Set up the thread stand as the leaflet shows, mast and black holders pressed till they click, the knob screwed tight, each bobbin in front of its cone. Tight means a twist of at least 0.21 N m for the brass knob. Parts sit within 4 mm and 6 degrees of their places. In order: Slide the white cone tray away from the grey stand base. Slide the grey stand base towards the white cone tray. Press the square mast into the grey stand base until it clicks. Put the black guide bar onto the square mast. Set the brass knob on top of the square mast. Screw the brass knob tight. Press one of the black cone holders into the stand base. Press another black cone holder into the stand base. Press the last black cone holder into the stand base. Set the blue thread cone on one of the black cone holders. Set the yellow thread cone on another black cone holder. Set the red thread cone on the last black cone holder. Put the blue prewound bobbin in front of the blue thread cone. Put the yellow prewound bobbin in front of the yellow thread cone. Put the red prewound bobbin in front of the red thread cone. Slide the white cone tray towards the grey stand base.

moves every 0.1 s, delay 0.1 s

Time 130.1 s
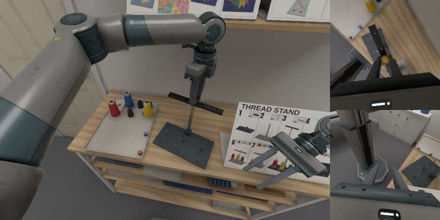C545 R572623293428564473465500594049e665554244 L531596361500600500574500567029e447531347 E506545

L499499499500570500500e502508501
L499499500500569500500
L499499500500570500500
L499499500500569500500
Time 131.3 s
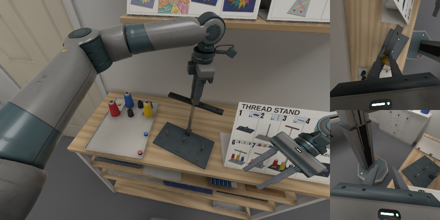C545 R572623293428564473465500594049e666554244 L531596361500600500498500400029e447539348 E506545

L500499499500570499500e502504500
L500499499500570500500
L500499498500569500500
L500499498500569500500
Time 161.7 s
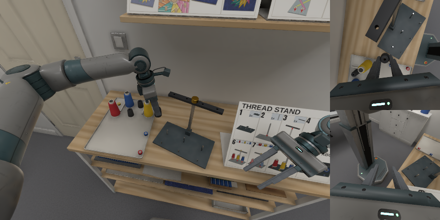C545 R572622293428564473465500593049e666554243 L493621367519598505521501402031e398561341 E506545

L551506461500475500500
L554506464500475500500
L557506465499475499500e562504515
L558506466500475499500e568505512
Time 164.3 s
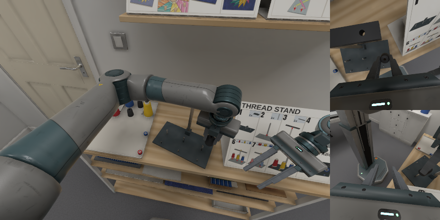C545 R571622293428564473465500594049e665554244 L548628334510598518587500450031e460568346 E506545

L488519505
L489517505e488507501
L492513503e494505500
L495512501
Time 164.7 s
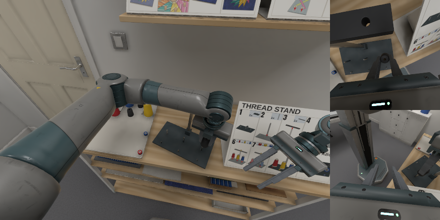C545 R571622293428564473465500594049e665554244 L545634335510598518587500451031e456571347 E506545

L497513500
L498513499
L499511499
L499506499
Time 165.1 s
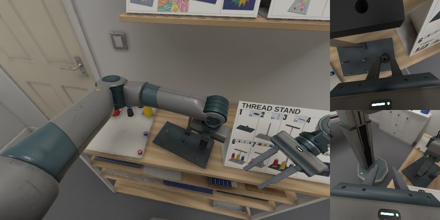C545 R571622293428564473465500594049e665554244 L544638336510598518587500451031e455573346 E506545

hold
hold
hold
L499508499
L499516499
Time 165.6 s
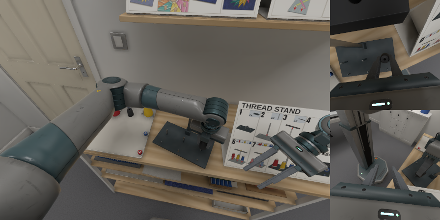C545 R571622293428564473465500594049e665554244 L544640336510598518587500450031e455574346 E506545

L499522499
L499522499
L499521499
L499519500
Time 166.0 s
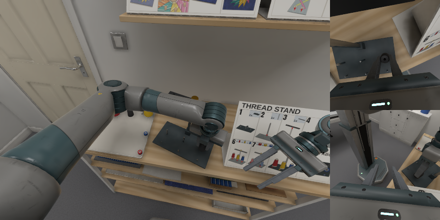C545 R571622293428564473465500594049e665554244 L544644336510598519587500451031e455578346 E506545

L499516500
L499512500
hold
hold
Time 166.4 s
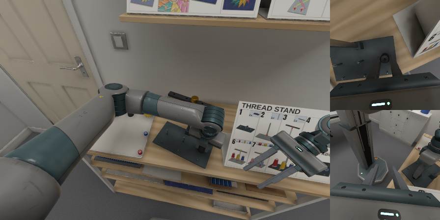C545 R572622293428564473465500594049e666554244 L544649336510598519587500450031e455580345 E506545

L499505500
L499502499
L499500499
L498499499
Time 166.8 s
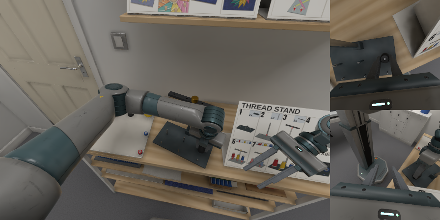C545 R572622293428564473465500594049e666554244 L544649337510598519587500450031e455580345 E506545

L498498499
hold
hold
hold
L499498499500500500517
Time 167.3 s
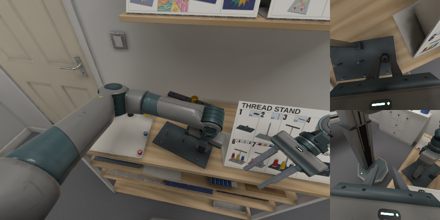C545 R571622293428564473465500594049e665554244 L544649336510598518587500450031e454580345 E506545

hold
hold
hold
hold
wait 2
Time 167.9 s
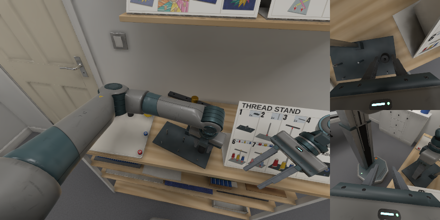C545 R571622293428564473465500594049e665554244 L544648336510598518587500450048e455580345 E506545

L499485499
L497471500e500479505
L486461507e490473507
L472462516
L456473526
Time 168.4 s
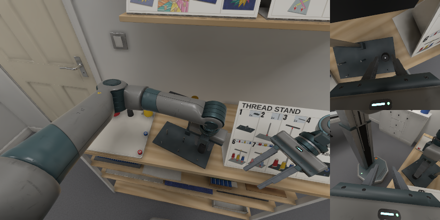C545 R571622293428564473465500594049e665554244 L543642337511598519587500450048e454575346 E506545

L445485532
L439495536
L437499537500500501503
L437500538
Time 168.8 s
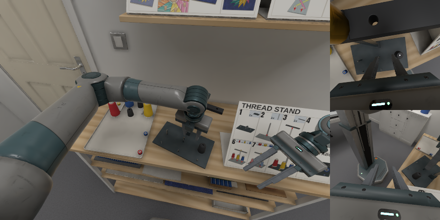C545 R571622293428564473465500594049e665554244 L528635346511598518587500450048e437571348 E506545

L437500538e437494491
L437501538500499500500e440492489
L436501538
L437501538
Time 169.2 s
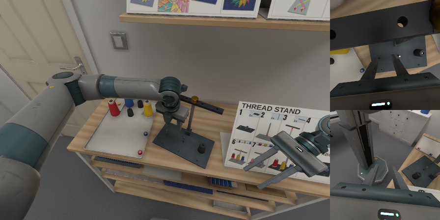C545 R572622293428564473465500594049e666554243 L511636357510598518587500450051e416569345 E506545

L437500538
L437500538
L436501538
L436501538
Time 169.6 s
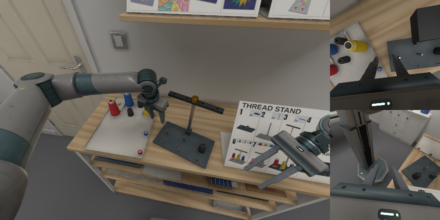C545 R572621293428564473465500594049e666554243 L488636371510598518587500451051e399567340 E506545

L436501538e463493481
L437501538
L438500538
L442501534
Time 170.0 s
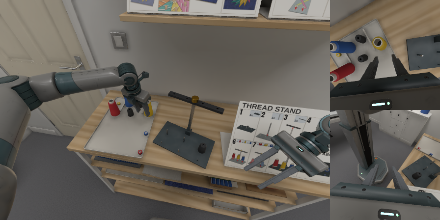C545 R572622293428564473465500594049e666554243 L469636384510598518587500451051e386566333 E506545

L449501530
L461500522
L473500516
L485501508
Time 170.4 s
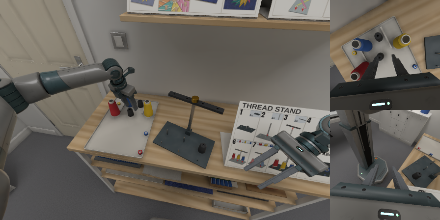C545 R572622293428564473465500594049e666554243 L452637394510598518587500451051e379565329 E506545

L493504503
L497505501
L499505500
hold
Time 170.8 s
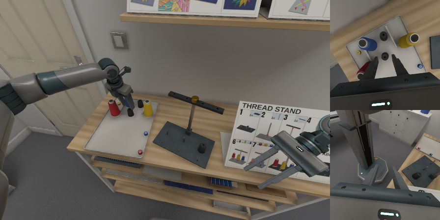C545 R572622293428564473465500594049e666554243 L448638397510598518587500451051e377566328 E506545

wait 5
L500499499
hold
hold
L499508499
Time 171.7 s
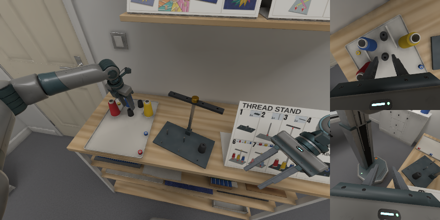C545 R572622293428564473465500594049e666554243 L448639397510598518587500451051e378566328 E506545

L499517499
L499524499
L499525499e504510501
L499520500
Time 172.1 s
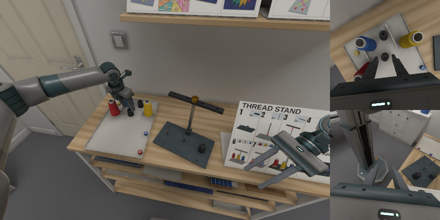C545 R572622293428564473465500594049e666554243 L448643397510598518587500451051e378568328 E506545

L499515499
hold
hold
hold
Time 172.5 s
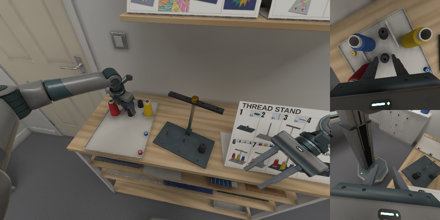C545 R572622293428564473465500594049e666554243 L448649397510598518587500451051e379571328 E506545

L500500499500500500460
L500500499500500500460
L500499500500500500460
L499499500500500500490
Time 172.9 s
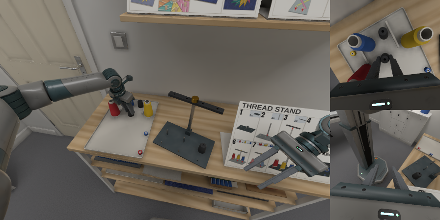C545 R572622293428564473465500594049e666554243 L448650397510598518587500451032e379571328 E506545

L499499500500500500490
L499499499500500500490
hold
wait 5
L505489493
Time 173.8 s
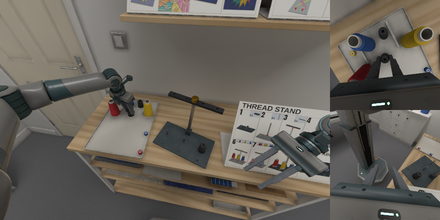C545 R572622293428564473465500594049e666554243 L448650397510598518587500451032e379571328 E506545

L513479486
L526475473
L538478462
L549482457
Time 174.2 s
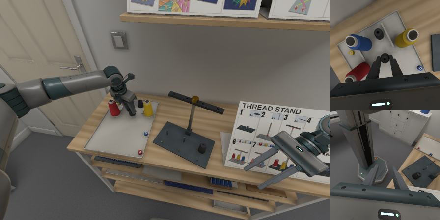C545 R572622293428564473465500594049e666554243 L453644392510598519587501451032e379569328 E506545

L555484457e523496516
L558485459e531497520
L559486460e534497521
L560487461e539499522
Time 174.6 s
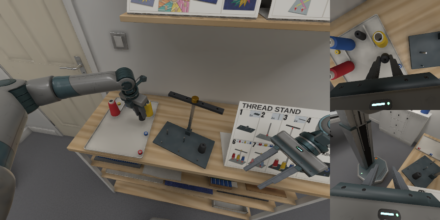C545 R572622293428564473465500593049e666554243 L470639379509598519587501451032e384568332 E506545

L561486462e545499523
L562486463e550499523
L562486464e553499522
L562486464e557497521
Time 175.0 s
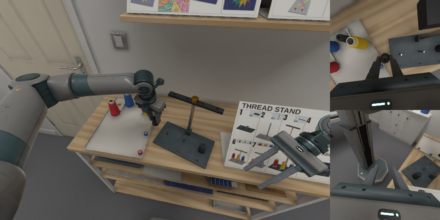C545 R572622293428564473465500593049e666554243 L490635367510598518587501451032e398567340 E506545

L561486464
L561486463
L560486464
L556487467
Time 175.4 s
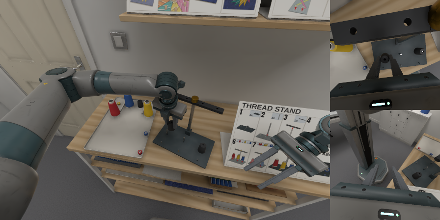C545 R572622293428564473465500593049e666554243 L510631355509598518587501451032e416566346 E506545

L549489471
L536492478
L525494484
L513496491
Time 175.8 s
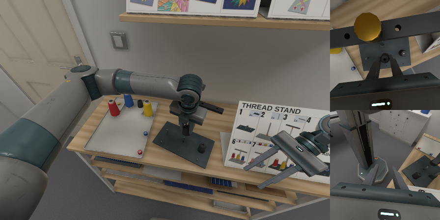C545 R571622293428564473465500594049e665554243 L525628347509598518587501451032e434565349 E506545

hold
hold
hold
hold
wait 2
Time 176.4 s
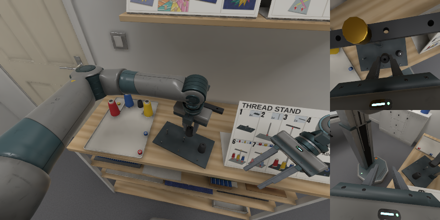C545 R572622293428564473465500594049e665554243 L528627345510598518587500451032e438565349 E506545

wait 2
L495505501
L492512503
L488518505
L487519505
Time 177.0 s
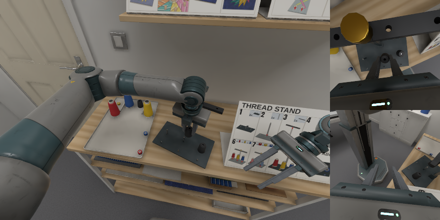C545 R572622293428564473465500594049e665554243 L527629346510598518587500451032e437566349 E506545

L489515505
L492512502501500500500
L495511501e496504499
L497513500
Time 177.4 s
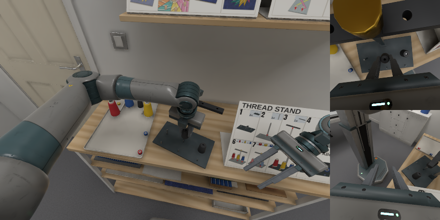C545 R572622293428564473465500594049e666554243 L524635348510598518587500451032e434570348 E506545

L499512500
L499511499
hold
L499503499
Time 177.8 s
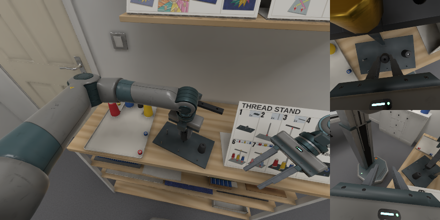C545 R572622293428564473465500594049e666554243 L524639348509598519587501451032e433572347 E506545

hold
hold
hold
L499508499
L499516499
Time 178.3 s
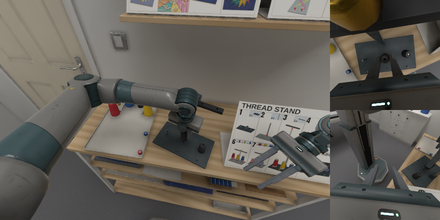C545 R572622293428564473465500594049e666554244 L524640348510598519587501451032e433572347 E506545

L499522499
L499521500
L500521500
L500519500
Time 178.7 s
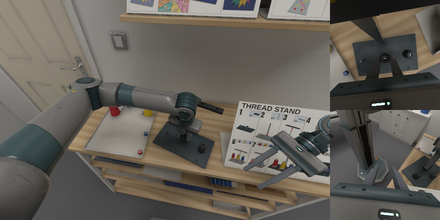C545 R572622293428564473465500594049e666554244 L524644348510598519587501451032e433576347 E506545

L500517500
L500512500
hold
hold
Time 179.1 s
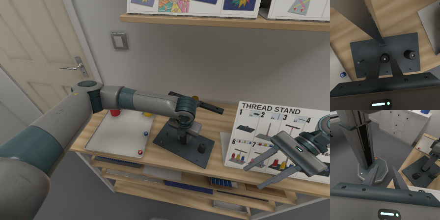C545 R572622293428564473465500594049e666554244 L524648348510598519587501451032e433578347 E506545

L500505500
L499502499
L499500499
L499498499
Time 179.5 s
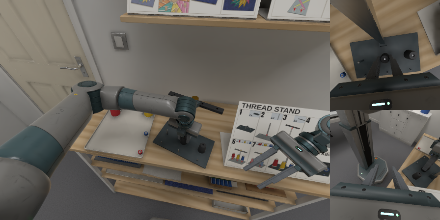C545 R572622293428564473465500594049e666554244 L524648348510598519587501451032e433578347 E506545

hold
hold
hold
L500498499500500500516
hold
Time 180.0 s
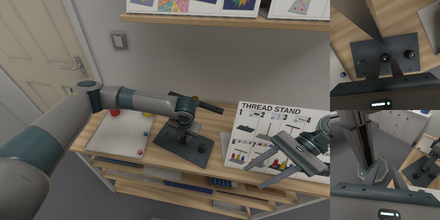C545 R572622293428564473465500594049e666554243 L523648348510598519587501451032e433578346 E506545

hold
hold
hold
hold
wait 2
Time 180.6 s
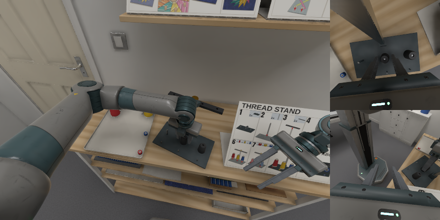C545 R572622293428564473465500594049e666554243 L524648348510598519587501451048e433578346 E506545

L498499499
hold
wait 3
L499486499
L497472501e498482504
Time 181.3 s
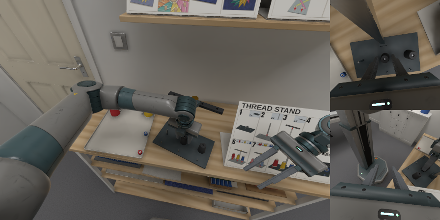C545 R572622293428564473465500594049e666554244 L523648348509598519587501451048e433578346 E506545

L488459507500499499500e489474504
L477457514500498500500e477469504
L462464523500497500500
L451473531500496500500
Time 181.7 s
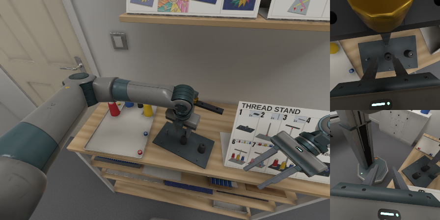C545 R571622293428564473465500594049e665554244 L519636351510598519588501452048e430571347 E506545

L444480536500495500500
L442484538500495500500
L442486539500495500500
L443487540500495500500
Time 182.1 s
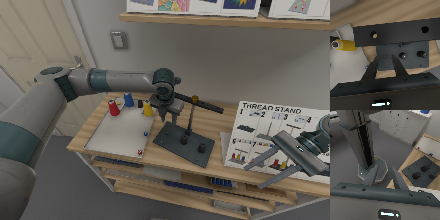C545 R572621293428564473465500594049e666554243 L503629362509598519590500457048e414565345 E506545

L445487543500495500500e458488486
L447487545500495500500
L450486549500495500500
L452486551500495500503
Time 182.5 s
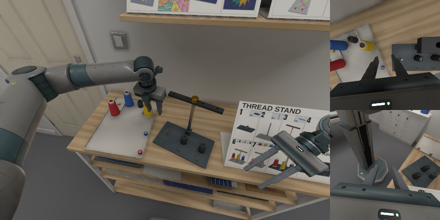C545 R572622293428564473465500594049e666554243 L486626376508598519592500462048e399562341 E506545

L456486554500495500500
L460487557501495500500
L464489559501495500500
L466494560501494500500
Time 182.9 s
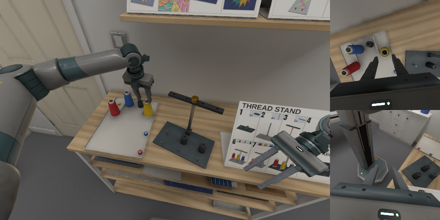C545 R572622293428564473465500594049e666554243 L473622392507598519594500466051e393559338 E506545

L469507556501494501500e513500506
L474523549501494501500
L481536535
L488542520501497500500
